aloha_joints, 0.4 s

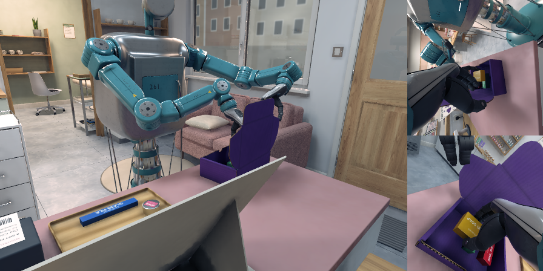R joints 55 -3 -60 85 7 -94 60, 524 53 894, 0 -2 -100, 100 -2 0, 44, tips 15 15 124, 21 74 125, 4 75 125. L joints 69 37 -47 69 104 -88 -120, 570 194 978, 44 -36 -82, 68 73 4, 36, tips 15 -21 124, 21 -73 125, 4 -73 125. Torso joints 306. Base. Camera 1012 -741 1223, -62 72 -31, 76 65 2
[1.200, 0.641, -0.819, 1.211, 1.821, -1.534, -2.103, 0.38, 0.015, -0.021, 0.124, 0.021, -0.073, 0.125, 0.004, -0.073, 0.125, 0.957, -0.059, -1.042, 1.482, 0.117, -1.643, 1.048, 0.46, 0.015, 0.015, 0.124, 0.021, 0.074, 0.125, 0.004, 0.075, 0.125, 0.306, 0.000, 0.000, 0.000]

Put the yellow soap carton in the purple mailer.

[1.199, 0.642, -0.818, 1.212, 1.822, -1.534, -2.103, 0.38, 0.015, -0.022, 0.124, 0.021, -0.073, 0.125, 0.004, -0.073, 0.125, 0.991, -0.027, -1.228, 1.338, 0.197, -1.442, 1.193, 0.31, 0.017, 0.036, 0.120, 0.020, 0.059, 0.122, 0.004, 0.067, 0.123, 0.306, 0.000, 0.000, 0.000]
